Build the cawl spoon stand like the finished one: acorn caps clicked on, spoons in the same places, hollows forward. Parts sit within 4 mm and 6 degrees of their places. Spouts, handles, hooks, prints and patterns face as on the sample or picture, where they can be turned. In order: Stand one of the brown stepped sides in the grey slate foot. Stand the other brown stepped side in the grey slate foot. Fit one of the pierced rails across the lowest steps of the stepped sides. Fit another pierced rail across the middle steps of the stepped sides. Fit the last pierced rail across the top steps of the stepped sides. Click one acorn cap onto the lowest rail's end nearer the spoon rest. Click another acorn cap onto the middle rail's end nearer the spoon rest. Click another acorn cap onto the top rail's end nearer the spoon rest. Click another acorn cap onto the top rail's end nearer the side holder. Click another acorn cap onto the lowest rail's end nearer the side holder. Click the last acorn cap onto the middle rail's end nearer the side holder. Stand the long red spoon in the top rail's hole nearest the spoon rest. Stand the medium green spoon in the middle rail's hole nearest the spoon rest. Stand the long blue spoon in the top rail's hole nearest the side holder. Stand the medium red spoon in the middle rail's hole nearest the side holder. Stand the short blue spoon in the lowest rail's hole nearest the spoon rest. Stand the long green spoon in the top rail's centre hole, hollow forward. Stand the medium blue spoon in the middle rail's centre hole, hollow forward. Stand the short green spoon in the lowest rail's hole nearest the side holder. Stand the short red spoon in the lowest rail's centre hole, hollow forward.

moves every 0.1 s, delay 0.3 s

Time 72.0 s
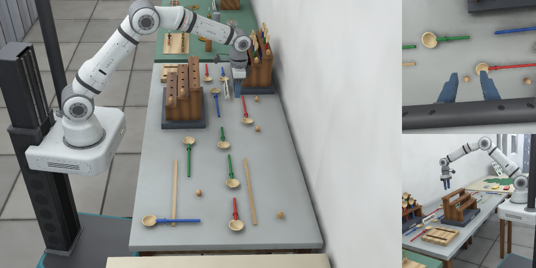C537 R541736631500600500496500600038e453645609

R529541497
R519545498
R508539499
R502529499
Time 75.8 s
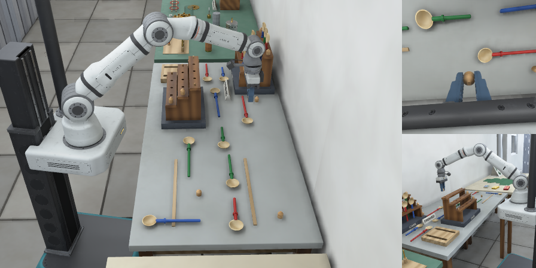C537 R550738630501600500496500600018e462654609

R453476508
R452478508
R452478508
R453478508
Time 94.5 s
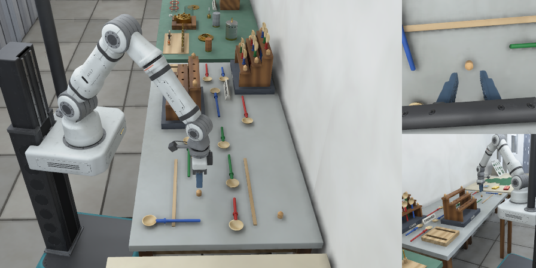C537 R501763531501600499496501600038e441640563

R500527500
R499527500
R499523500
R500517500
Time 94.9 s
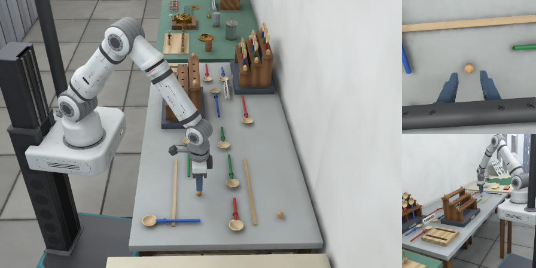C537 R501769531501600499496501600038e443641562

R500509500
hold
hold
R500500500500500500462
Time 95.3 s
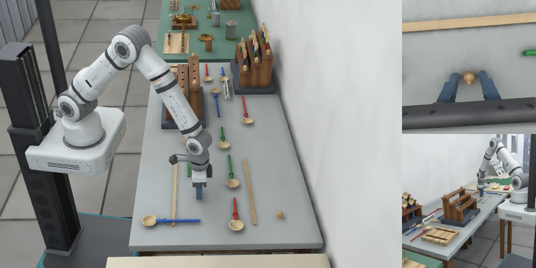C537 R501778531501600499496501600038e449647559

hold
hold
hold
hold
hold
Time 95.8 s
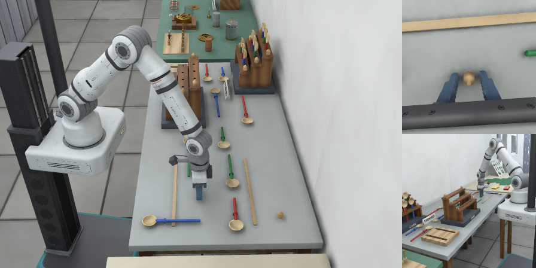C537 R501778531501600499496501600031e449647559

R500497500
R500487500
R500474501
R499460502
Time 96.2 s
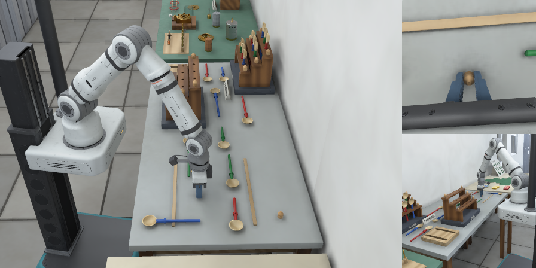C537 R501778531501600499496501600018e448647559

R499450504
R499446509
R497447514
R496450521
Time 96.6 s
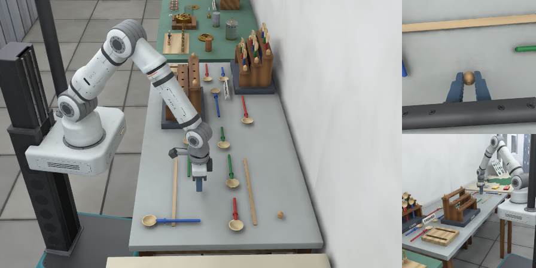C537 R501768532501600499496501600018e443641562

R495453527
R493459534
R492465540
R491473546
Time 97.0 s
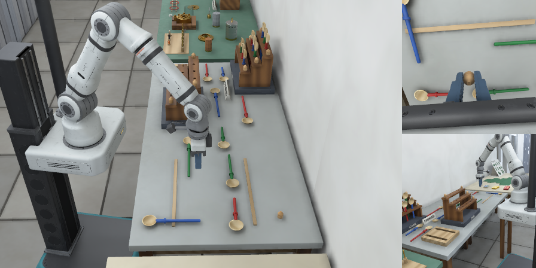C537 R500745537501600499496501600018e431631571

R490479549
R489486552
R489492553
R489497554
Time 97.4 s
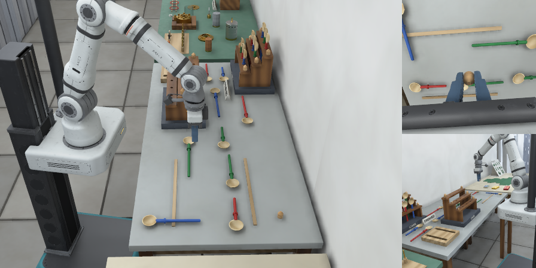C537 R496730554501600499496501600018e419625581

R489500554
R490501554
R490501554
R489502554
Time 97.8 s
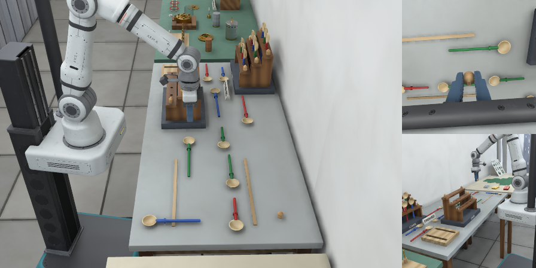C537 R492725577501600499496501600018e410622589

R490502554
R490502554
R490502554
R490502554
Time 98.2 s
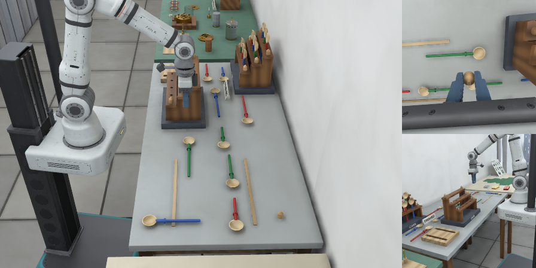C537 R487726600501600499496501600018e406621593

R490502554
R490502555
R490502555
R490502555
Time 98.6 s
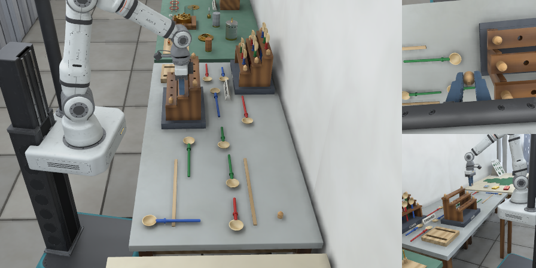C537 R483726624501600500496501600018e406621598

R490502555
R490502555
R490502555
R491502555
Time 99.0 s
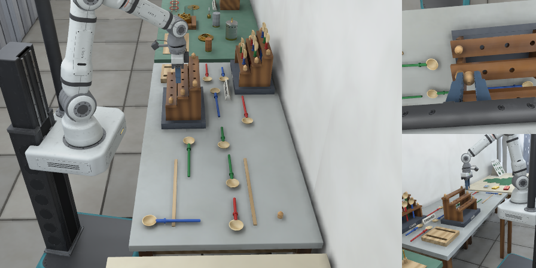C537 R478727647501600500496500600018e409622605

R490502555
R490503555
R490505553
R492517546
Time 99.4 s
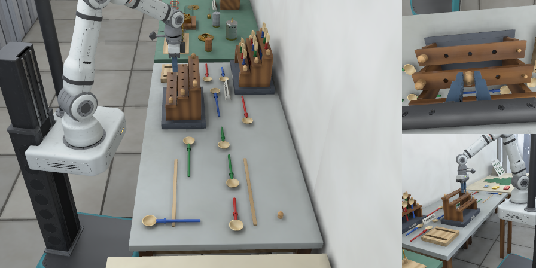C537 R473728673501600500496500600018e414626618

R493529537
R496533522
R499528508
R500516500
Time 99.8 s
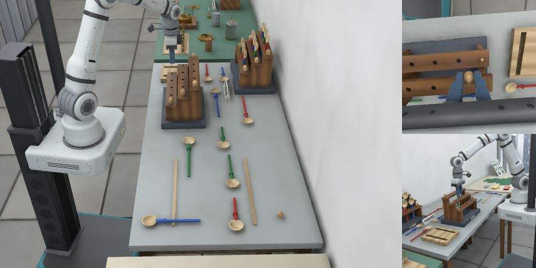C537 R469731693501600500496500600018e417630628

hold
R500500500
hold
R500501500
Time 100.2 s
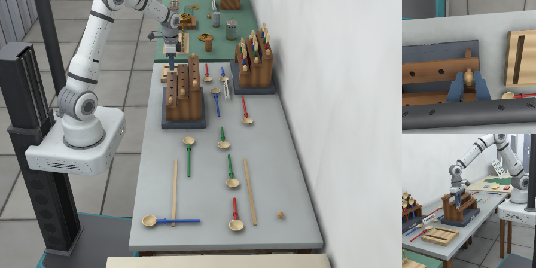C537 R468742698500600501496499600018e420635635

R500506500
R499511500
R499511500
R500510500
R500509500
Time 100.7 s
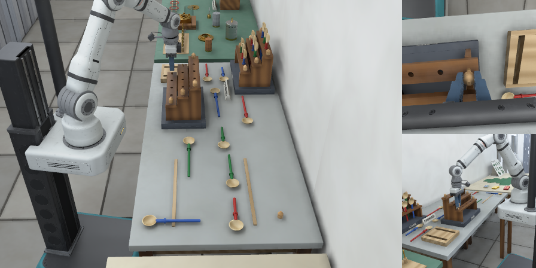C537 R468743699501600501496499600018e420635635

R501509500
R501507500
R501506500
R501506500
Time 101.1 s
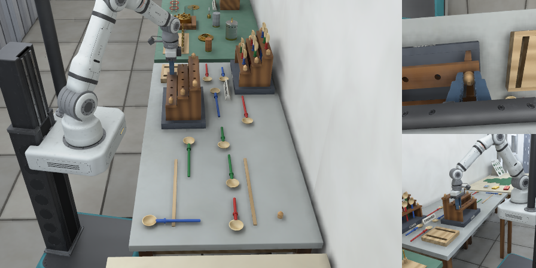C537 R468748699500600501496499600018e422637637

R501505500
R500499500
R500495500
R500494500
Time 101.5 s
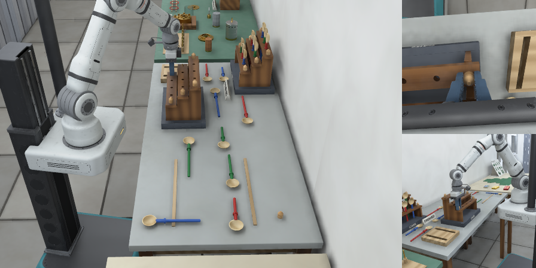C537 R468749699501600501496499600018e422637637

hold
hold
hold
R500500500
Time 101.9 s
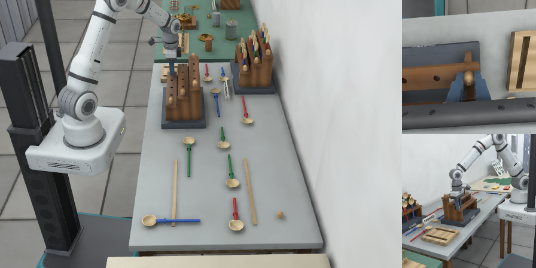C537 R468748698500600501496499600018e422637637

R500503500
hold
R500500500500500500511
hold
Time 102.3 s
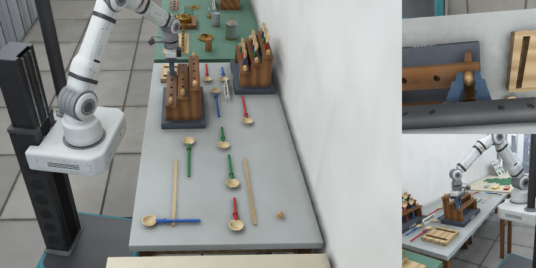C537 R468749698500600501496499600018e422637637

hold
hold
R500498500
R500488500
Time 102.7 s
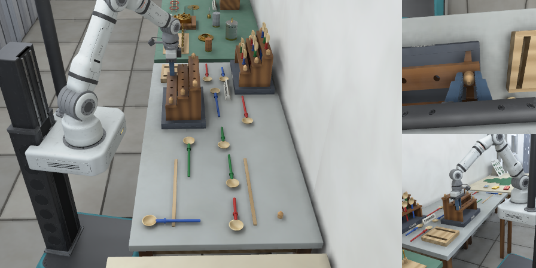C537 R468749699500600501496499600029e422637637

R500474499
R502460497500501499500
R505452494500502499500
R510451486500502498500
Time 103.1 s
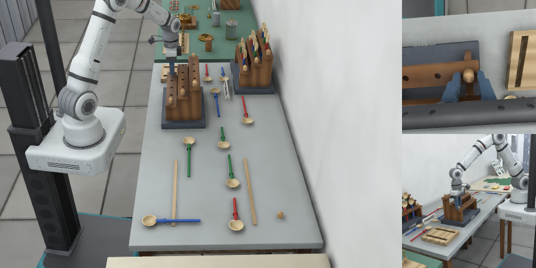C537 R468743699500600501496499600029e420635635

R516456476500502498509
R523468466
R529480460499501499500
R531492456499502498500
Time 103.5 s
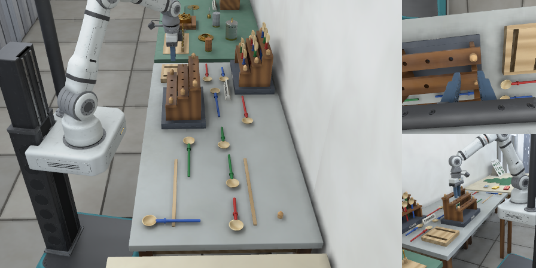C537 R471725694503600501498499600029e417631628

R531499455500502498500
R531502454500502498500
R532502455499502498500
R532503455499502498500
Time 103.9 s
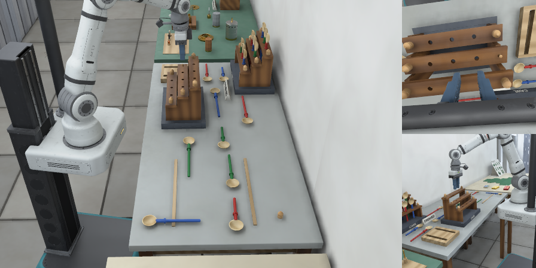C537 R483718677505600501501499600031e416627618

R531503455500501498500
R531502455500501498500
R532502455499502498500
R532502455499502498500
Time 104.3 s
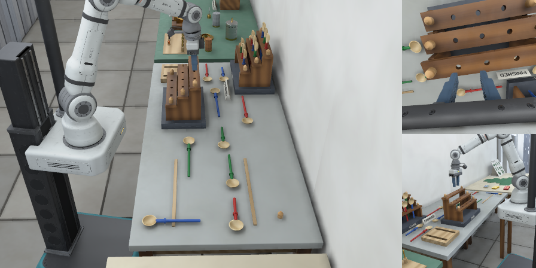C537 R497719657507600500503499600038e419626612

R531503455499502498500
R530503454500502498500
R530504454500502498500
R529505453499502498500
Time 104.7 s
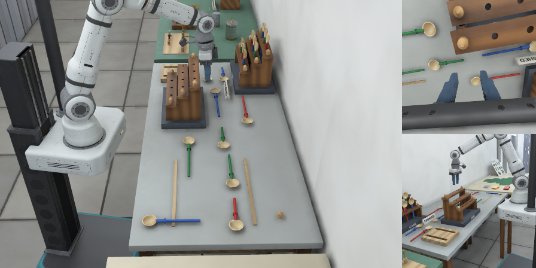C537 R511720637510600500506499600038e424627607

R528506453499502498500
R526507452499502497500
R524509452
R523510451500501498500
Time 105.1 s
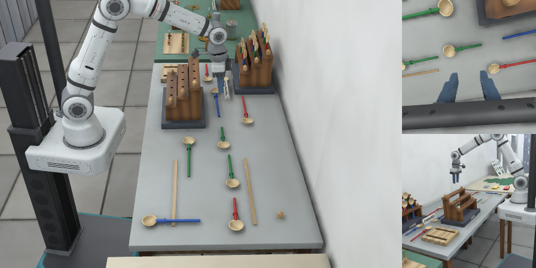C537 R523722617512599499508500600038e430629601

R522511451500502498500
R520512450499502498500
R519513450499502498500
R518514450499502498500
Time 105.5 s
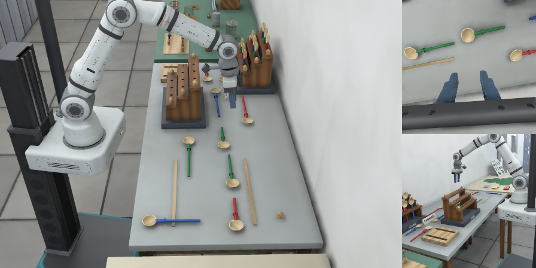C537 R534726596515599499511499599038e438632594

R517515450499502498500
R517514450500502498500
R517514450500502498500
R517515449499502498500
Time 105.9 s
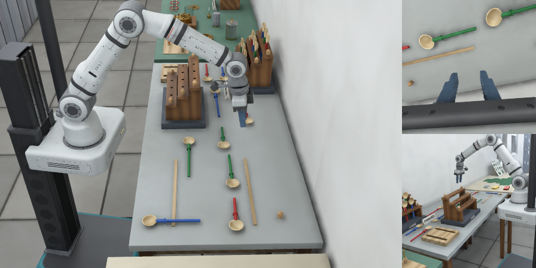C537 R542732574517598498513500599038e445637586

R517515450499501498500
R517514450499501498500
R517514449499502497500
R517515449
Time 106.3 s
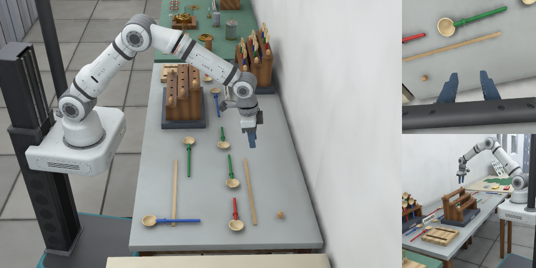C537 R549739552520598497516500599038e453645576

R517515450500502498500
R518515450499502498500
R518515450499502498500
R516522455499502498500
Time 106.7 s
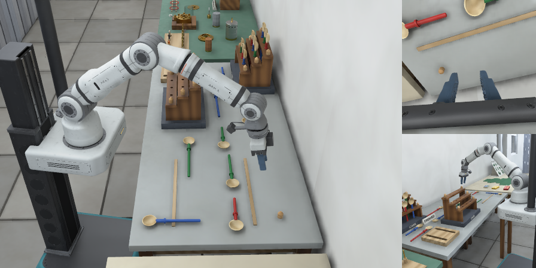C537 R556745530522597496518500598038e460655565

R515529463499502498500
R511530479
R506526492500501498500
R502515499
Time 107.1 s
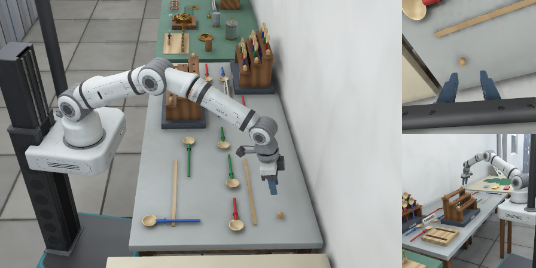C537 R563753510524597494521500598038e467671554

R500505500
hold
hold
R502509500
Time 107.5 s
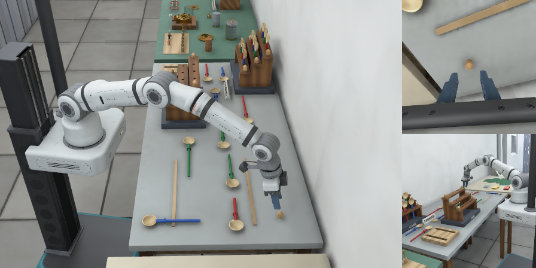C537 R566762506526596494522500598038e470681550

R505520499
R507527499
R507526499
R506522499
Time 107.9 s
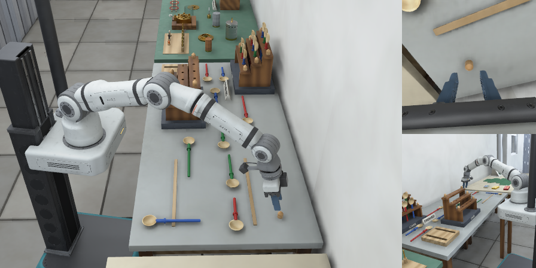C537 R566765506526596494522500598038e471682550

R504517499
R502509499
hold
hold
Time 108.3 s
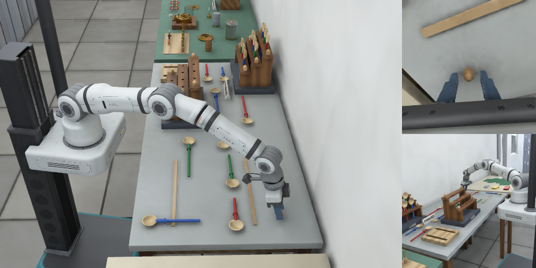C537 R569777506526596494522500598038e474693549

R499500500500500500462
hold
hold
hold
hold
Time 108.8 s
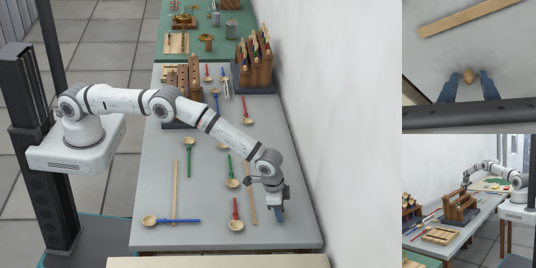C537 R570777506526596494522500598038e474693549

hold
R500497500
R500487500
R499476504
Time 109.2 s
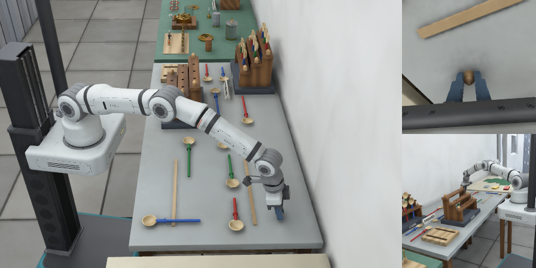C537 R570777506526596494522500598018e474693549

R491471519500499500500
R483473535500498501500
R479475544500498501500
R478478547500498500500
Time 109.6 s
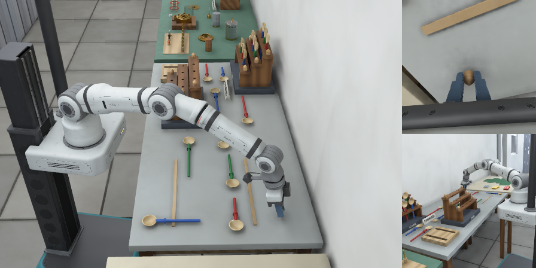C537 R569772506526596494522500598018e474690549

R477480547500498500500
R477480548500498501500
R478480548501498501500
R478480547
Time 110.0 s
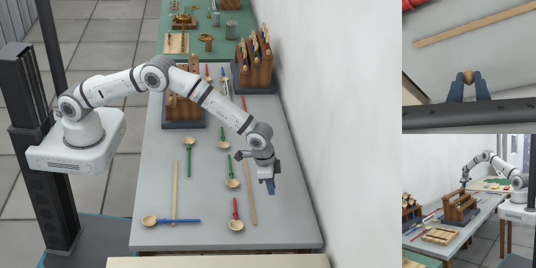C537 R562762523527596494519500598018e467668559

R478480547500498500500
R478479547500498500500
R478480547501498501500
R478480547501498501500
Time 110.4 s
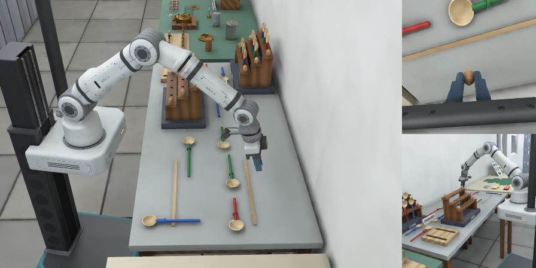C537 R552753544526596495517500599018e459652570

R478480547500498500500
R478480547500498500500
R478480547
R479481547501498501500
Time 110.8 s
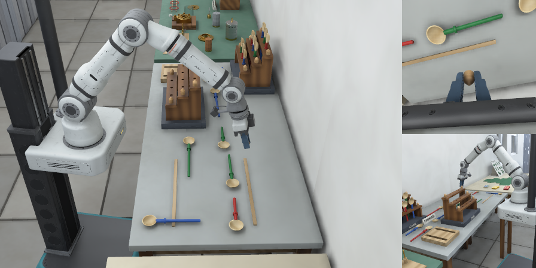C537 R542743567526596496514500599018e446638583

R478482547
R478483548500498500500
R477484548500498500500
R477485549500498500500
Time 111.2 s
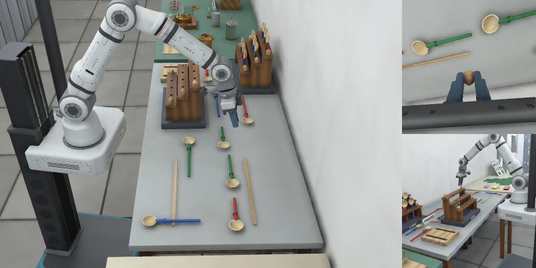C537 R534736584526596497512500599018e438632590

R478487548501498500500
R478488549501498501500
R478489549500498501500
R477490549500498500500
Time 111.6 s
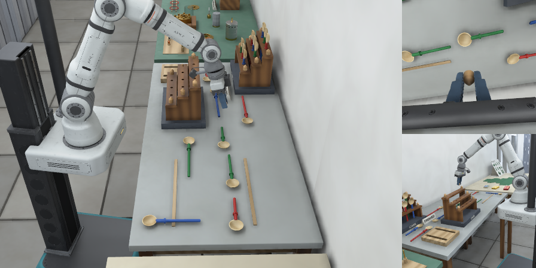C537 R524729605527596497509500600018e427627597

R477491549501498500500
R477491549501498500500
R477492550
R477492550500498500500
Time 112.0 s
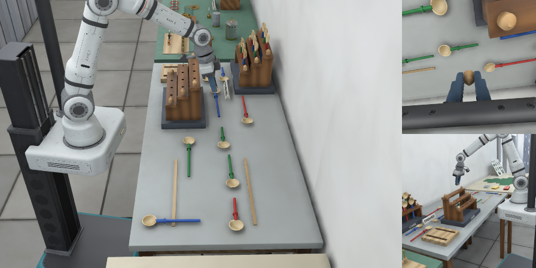C537 R513724629527596498506500600018e418625603

R478492550
R478492550501498501500
R477492549501498501500
R477492549500498500500
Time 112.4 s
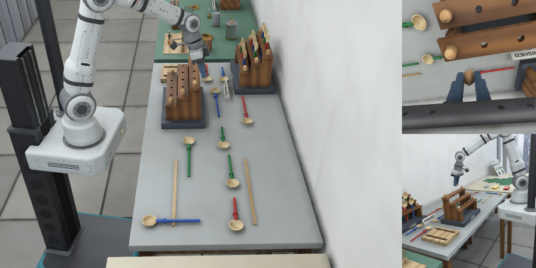C537 R504721648527596499504500600018e415624607

R477492550500498500500
R477493550501498500500
R478496549501498500500
R478503548500498500500
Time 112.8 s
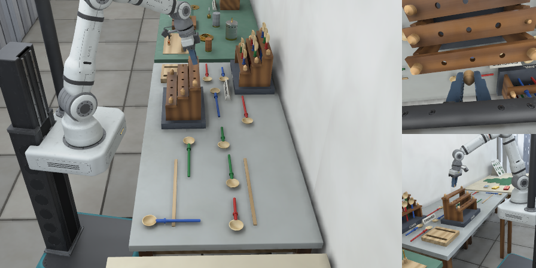C537 R495717670527596500501500600018e414625614

R482520540500498501500
R487535529501498500500
R494537515501498500500
R497530504
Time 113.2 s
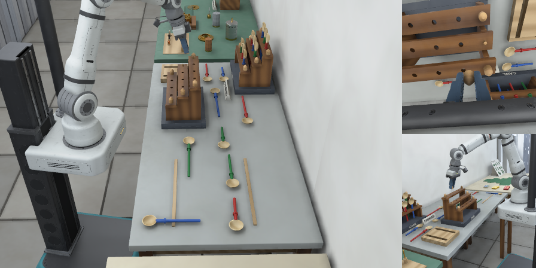C537 R485716691527596501498500600018e414628623

R499517500
hold
hold
hold
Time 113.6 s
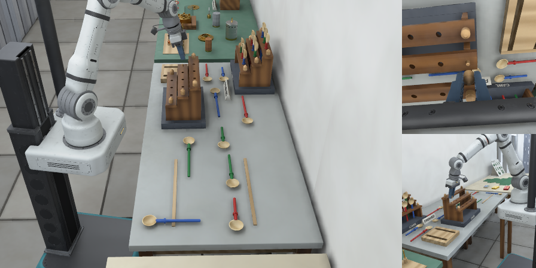C537 R481731699526596502496499600018e417632631

R500505500
R500511500
R500512500
R500510500
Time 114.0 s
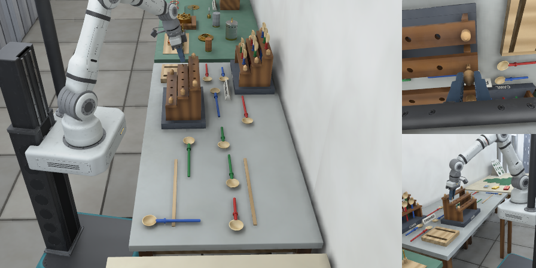C537 R481732699526596502496499600018e417632631

R500509499
R500510500
R501507500
R501506500
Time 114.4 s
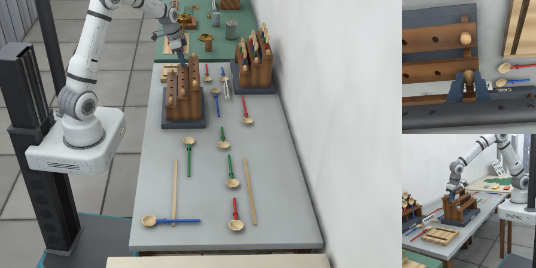C537 R481737699526596502496499600018e418633633

R501506500
R501504500
R501500500
R501495500
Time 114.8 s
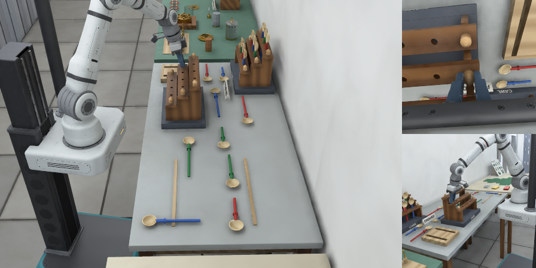C537 R481738699527596502496499600018e418633634

R501494500
hold
hold
hold
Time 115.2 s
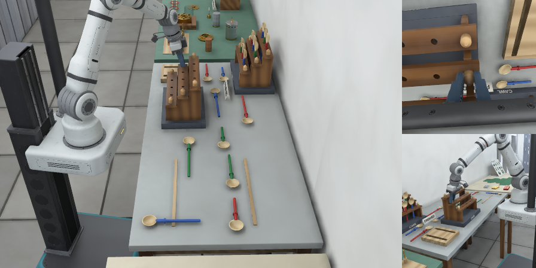C537 R481737699526597502496499600018e418633633

R500500500
R499502500
R499503500
R500501500500500500512
hold
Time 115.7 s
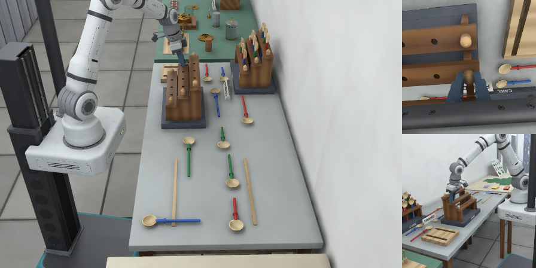C537 R481737699526597502496499600017e418633633

hold
hold
R499498500
R498488499
